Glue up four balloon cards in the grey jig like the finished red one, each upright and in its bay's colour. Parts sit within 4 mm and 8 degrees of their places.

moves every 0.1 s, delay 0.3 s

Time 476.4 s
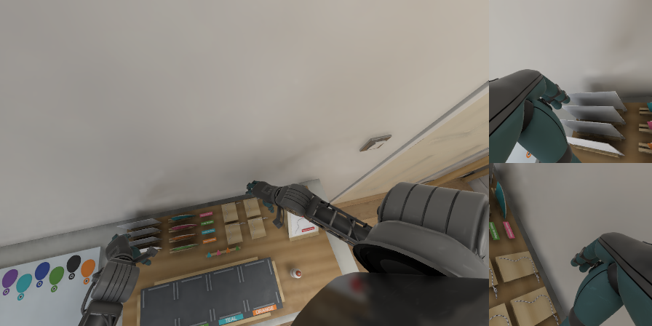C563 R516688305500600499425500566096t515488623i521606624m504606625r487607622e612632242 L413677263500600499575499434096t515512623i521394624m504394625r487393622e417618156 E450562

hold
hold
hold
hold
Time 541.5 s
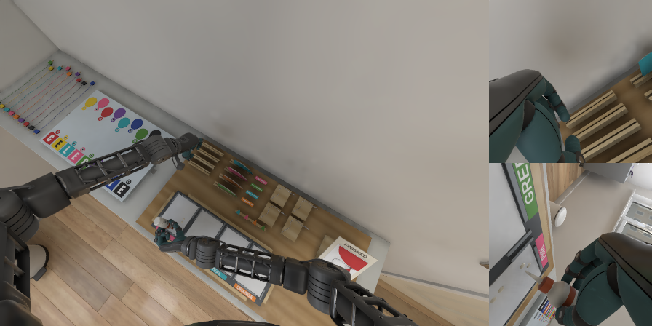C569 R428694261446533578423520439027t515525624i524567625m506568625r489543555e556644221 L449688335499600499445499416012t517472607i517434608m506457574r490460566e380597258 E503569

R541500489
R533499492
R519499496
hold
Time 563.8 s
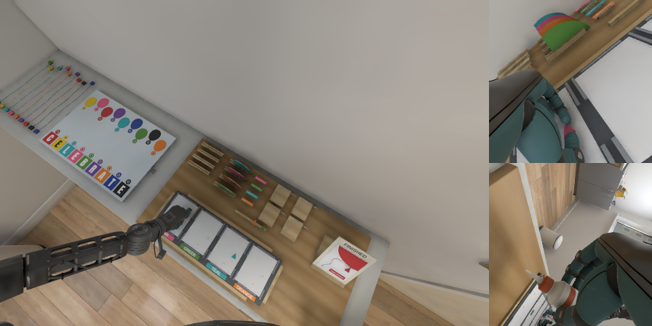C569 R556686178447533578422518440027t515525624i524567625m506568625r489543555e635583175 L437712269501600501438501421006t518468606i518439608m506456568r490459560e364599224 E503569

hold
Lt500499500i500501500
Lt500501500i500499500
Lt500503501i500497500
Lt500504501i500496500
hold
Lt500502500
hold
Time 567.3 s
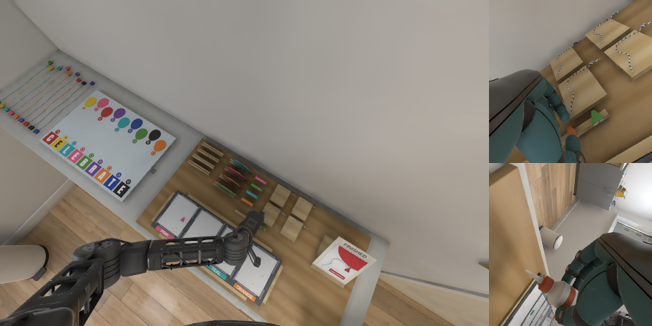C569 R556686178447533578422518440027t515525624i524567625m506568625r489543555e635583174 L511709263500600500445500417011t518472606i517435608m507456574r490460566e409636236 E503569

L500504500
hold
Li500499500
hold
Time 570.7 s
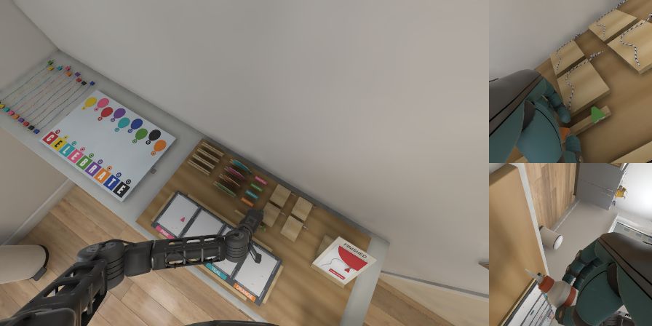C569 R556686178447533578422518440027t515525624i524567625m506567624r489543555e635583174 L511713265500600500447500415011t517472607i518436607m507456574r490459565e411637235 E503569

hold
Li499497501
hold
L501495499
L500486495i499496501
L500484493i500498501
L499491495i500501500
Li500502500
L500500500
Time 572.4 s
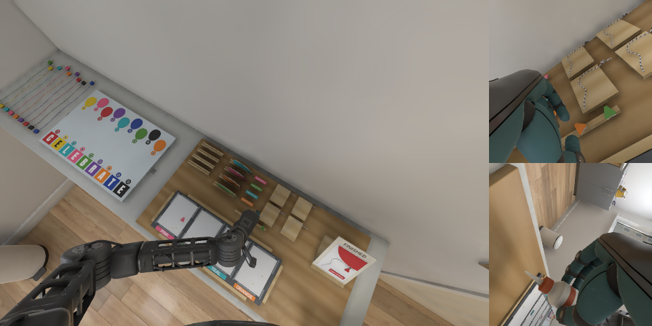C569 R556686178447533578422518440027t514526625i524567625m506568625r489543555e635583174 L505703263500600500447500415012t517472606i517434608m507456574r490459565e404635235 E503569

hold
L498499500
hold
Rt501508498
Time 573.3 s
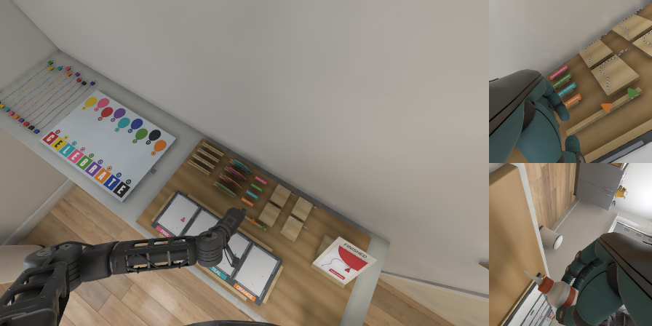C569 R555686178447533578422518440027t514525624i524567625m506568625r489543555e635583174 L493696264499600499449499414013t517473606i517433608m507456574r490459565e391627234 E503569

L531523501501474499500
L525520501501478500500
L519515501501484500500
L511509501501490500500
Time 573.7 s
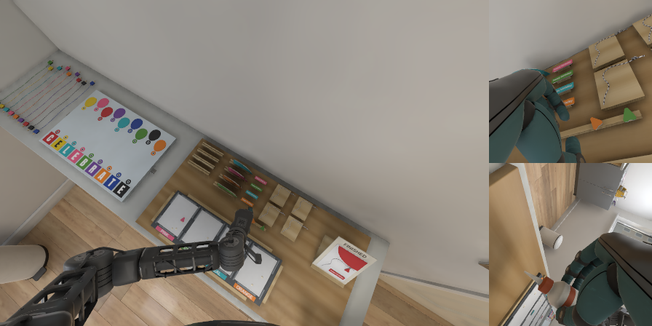C569 R556686178447533578422518440027t514525624i524567625m506568625r489543555e635583174 L504703265500600500477500403014t517473606i517433608m507456574r490459565e405637230 E503569

Rt502508498 L504504501
hold
hold
hold
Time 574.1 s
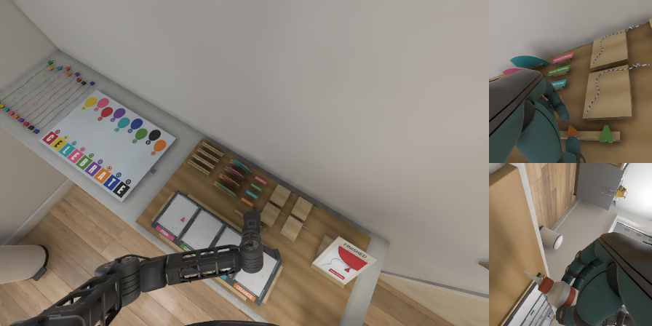C569 R556686178447533578422518440027t514525624i524567625m506568625r489543555e635583174 L511708265500600501498501400014t517473606i517433608m507456574r490459565e420643225 E503569

L498506505500499500500
L495511508499497500500
L496512507
L498508502
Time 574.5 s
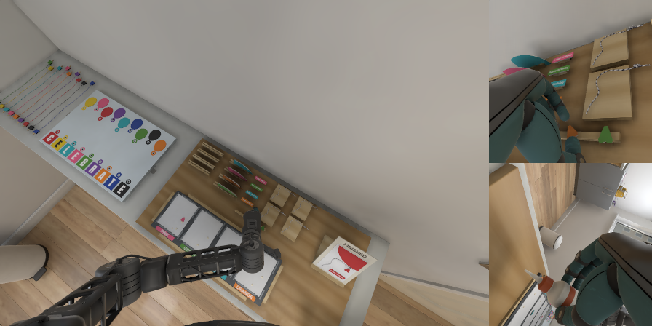C569 R556686178447533578422518440027t516525624i524567626m506567625r489543555e635583174 L511709265500600501497501400014t517473606i517433608m507456574r490459565e421643225 E503569

L500505500
hold
hold
hold
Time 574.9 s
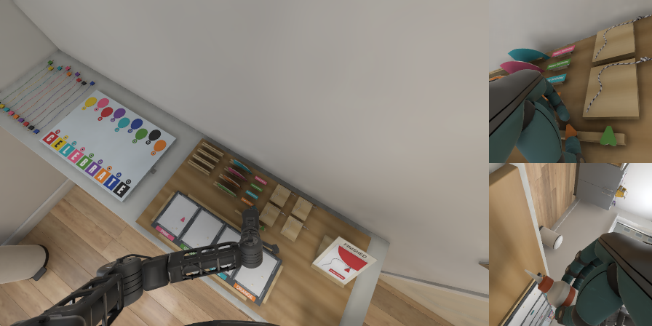C569 R556686178447533578422518440027t516525624i524567626m506567625r489543555e635583174 L509713267500600500500500400014t517473606i517433608m507456574r490459565e421643225 E503569

Lt500495500i500505500
L501499500501499500500
Lt500501500i501505500
Li501505500
Lt501502500i501505500
L500500501i500505500
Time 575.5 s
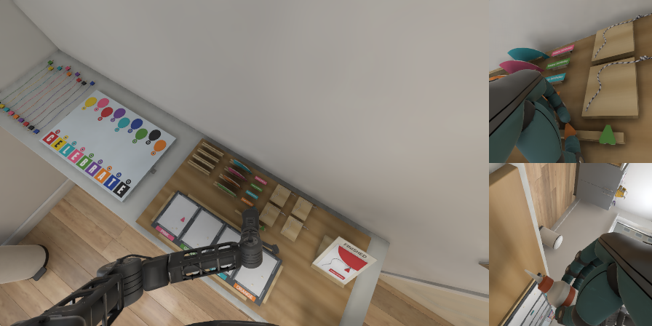C569 R556686178447533578422518440027t516525624i524567626m506567625r489543555e635583174 L509713267500600501500501400011t517472607i518437608m507456574r490459565e422643225 E503569

Li500505500
Li501505500
Lt500498499i500501499
L500501499499500501500t500496499i501502498m499500498r500500498
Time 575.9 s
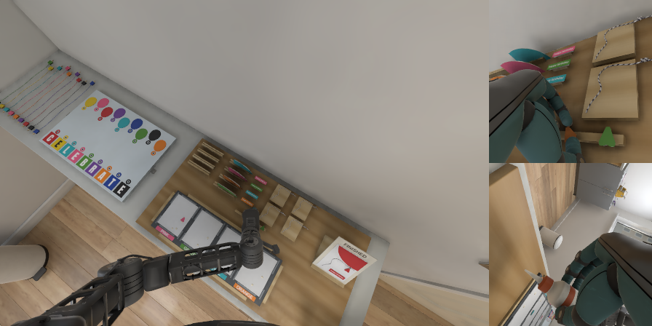C569 R556686178447533578422518440027t516525624i524567626m506567625r489543555e635583174 L510713267500600501501501400010t517474607i519443608m507456574r490459565e422643225 E503569

Rt499508499m500497499 Li500502498m500500497r500500497
L500501500500500500500t499498499m500500497r500500497
Lm500500497r500500498
hold
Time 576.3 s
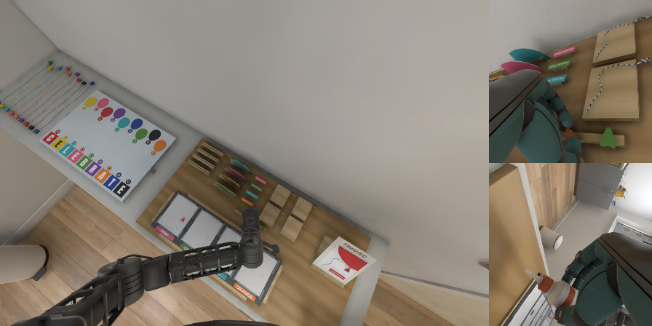C569 R556686178447533578422518440027t516525624i524567626m506567625r489543555e635583174 L510713267500600501501501400008t518473607i519443609m507456573r490459565e422643225 E503569

hold
L500492495500502500500e496499503
L502484488500505500500e492498502
Rt501508498m499496499 L505483471500511500500e488498498
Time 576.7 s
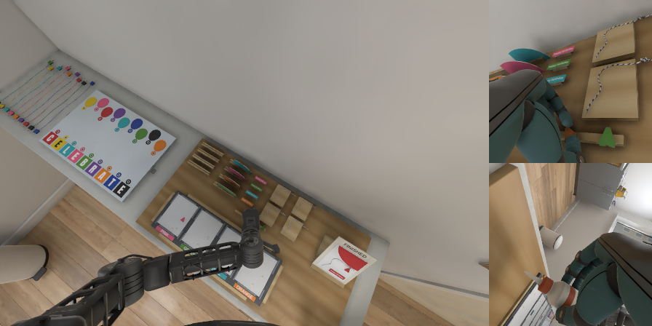C569 R556686178447533578422518440027t514525625i524567626m506568625r489543555e635583174 L510713267500600501501501400008t518472606i518443609m506456569r490459562e422643225 E503569

L508490455500517500500e487499492
L510496445500520500500m500500499r500499499e488499490
L510499444500521500500e491499491
L510501444500521500500e493499492
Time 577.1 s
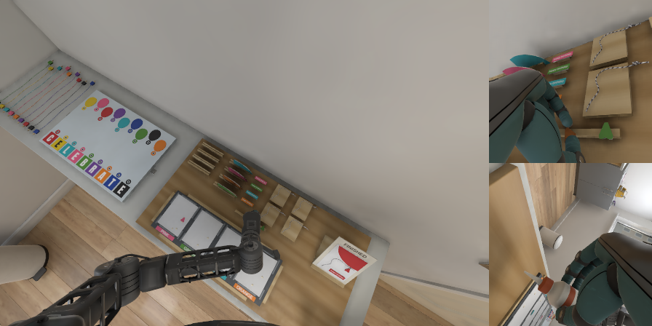C569 R556686178447533578422518440027t514526625i524567626m506568625r489543555e635583174 L510708262500600501494501400008t517472606i518443609m506456569r490459562e419643225 E503569

L509502445499521500500e495500492
L509502447499520500500e498500493
L509502452500518500500e500501494
L507503463500514500500
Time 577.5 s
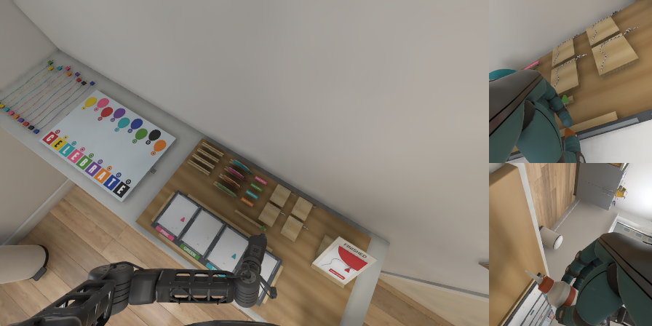C569 R556686178447533578422518440027t515526624i524567626m505568625r489543555e635583175 L514707240500600501465501406008t517472606i518443609m506456568r490458561e415642221 E503569

L505504475500510500500
L503503488
hold
L500500500499500500500
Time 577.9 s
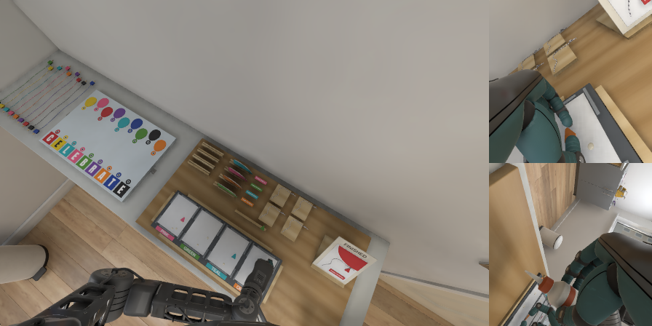C569 R556686178447533578422518440027t515526624i524567626m505568625r489543555e635583175 L517708220500600501443501418008t517472606i518443609m506456568r490458561e415642219 E503569

hold
hold
L500506501
L500510501
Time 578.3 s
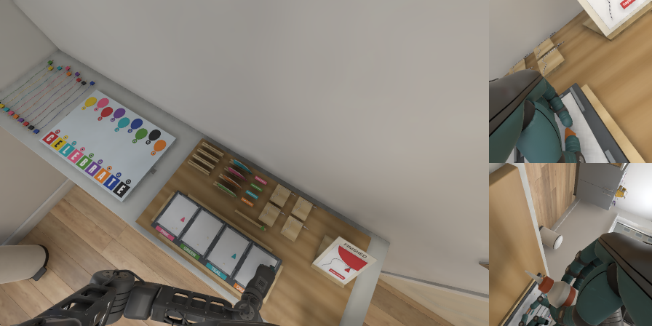C569 R556686178447533578422518440027t515526624i524567626m505568625r489543555e635583175 L518709217500600501439501421008t517472606i518443609m506456568r490458561e415643218 E503569

L500510501
L500507501
hold
hold
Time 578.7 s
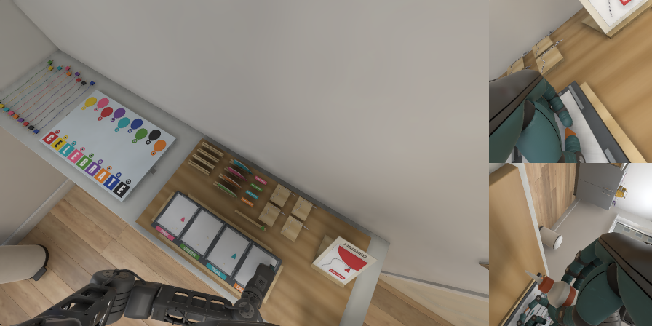C569 R556686178447533578422518440027t515526624i524567626m505568625r489543555e635583175 L518711217500600500439500421008t517472606i518443609m506456568r490458561e415643218 E503569

hold
L500500500
hold
hold
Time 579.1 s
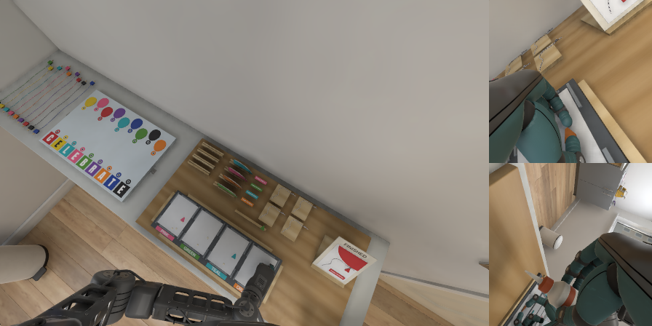C569 R556686178447533578422518440027t515526624i524567626m505568625r489543555e635583175 L518712217500600500439501421008t518472607i518443608m506456568r490458561e415643218 E503569

hold
Lt500499500i501502499
Lt499500500i500501500
Lt500502500i500498500
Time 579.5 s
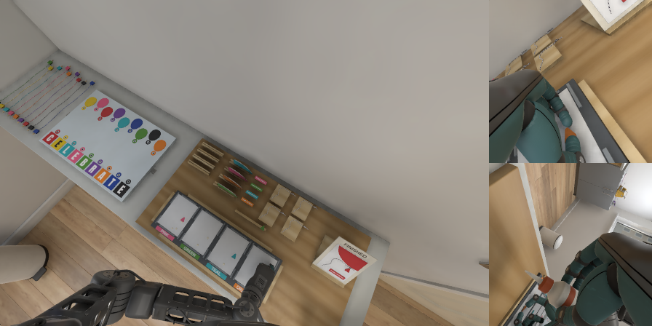C569 R556686178447533578422518440027t515526624i524567626m505568625r489543555e635583175 L518712217500600500439500421008t517472607i518443609m506456568r490458561e415643218 E503569

Lt499505501i499496500
Lt500506500i499490499m500500501r500500501
Lt500501499i499489499m500501503r500501503
Li499493499m500501505r500501504
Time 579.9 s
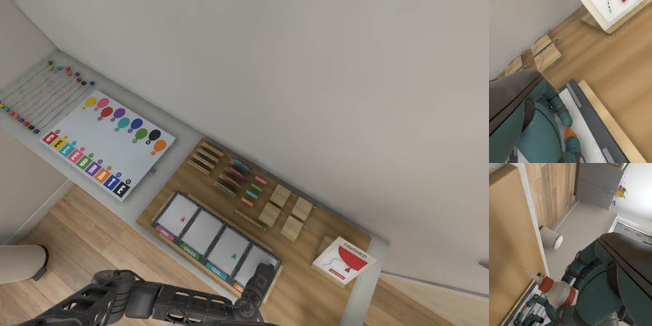C569 R556686178447533578422518440027t515526624i524567626m505568625r489543555e635583175 L518712217500600500439500420010t517474607i518442608m506456568r490458561e415643218 E503569

Lt500497500i500499500m500500505r500501504
Lt500499500i500502500
Lt500499500
Lt500498500
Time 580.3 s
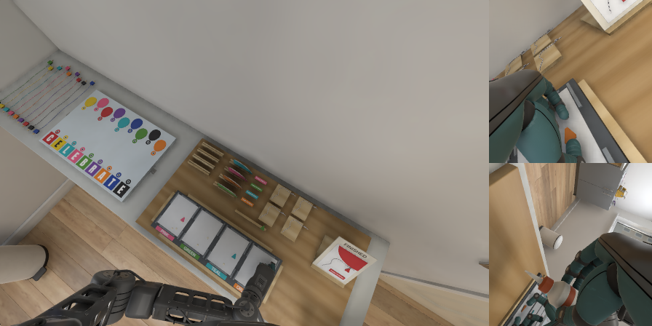C569 R556686178447533578422518440027t515526624i524567626m505568625r489543555e635583175 L518712217500600500439500420017t517476606i517431607m506457572r490459564e415643218 E503569

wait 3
L500499500
L500498500
L499495502
L499492506
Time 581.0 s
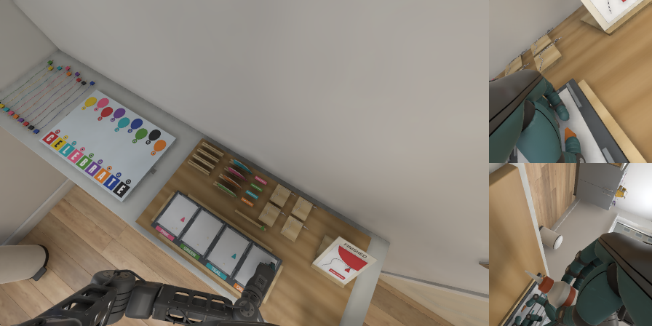C569 R556686178447533578422518440027t515526624i524567626m505568625r489543555e635583175 L518712217500600500439500420014t517473607i517433607m506456574r490460566e415643218 E503569

L500490517
L501491536500498500500
L501494552500497500500e499496523
L501497558500497500500e501495527
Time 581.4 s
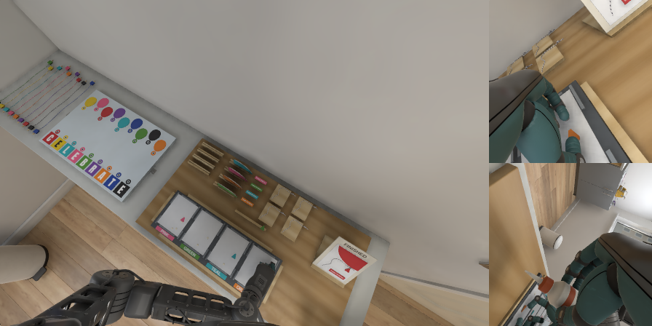C569 R556686178447533578422518440027t515526624i524567626m505568625r489543555e635583175 L518710219500600500439500421014t517473607i517433607m506456574r490460566e414642219 E503569

L502500557500497500500e502495526
Rt502507498i499495498m500497499 L501502553500497500500e503495523
L501502547500497500500e504495520
L501501536
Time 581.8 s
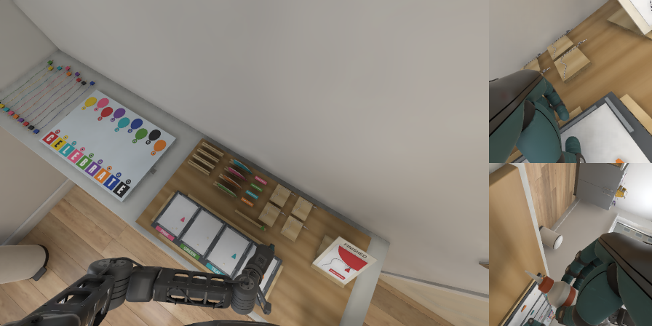C569 R556686178447533578422518440027t515526624i524567626m505568625r489543555e635583175 L518708236500600500442500419014t517473607i517433607m506456574r490460566e414641226 E503569

L501501522
L500501510
hold
hold
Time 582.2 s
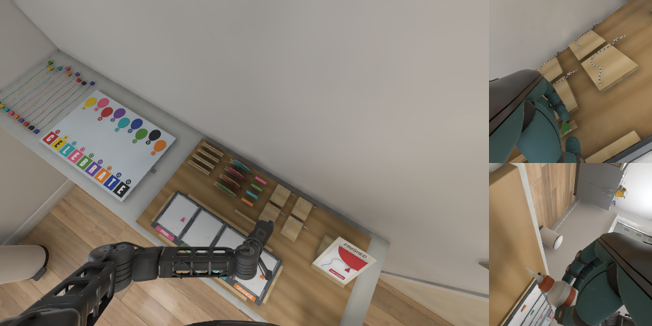C569 R556686178447533578422518440027t516525624i524567625m506568625r489543555e635583174 L519708255500600500445500417014t517473607i517433607m506456574r490460566e416639234 E503569

Rt500508499
L500502501500499500500
L501507505500497500500
L501510507
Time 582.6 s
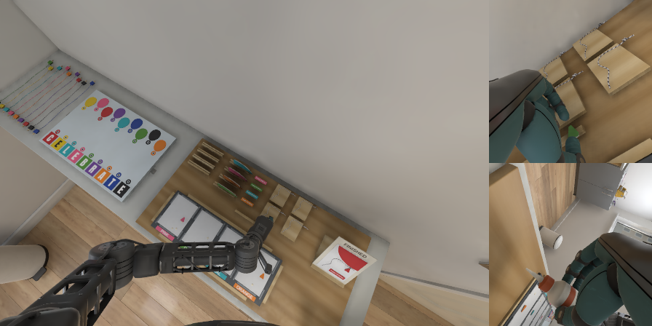C569 R556686178447533578422518440027t516525624i524567625m506567625r489543555e635583174 L519709258500600500445500416014t517473607i517433607m506456574r490460566e416639235 E503569

L501510505500498499500
L500507501
L500504499
hold
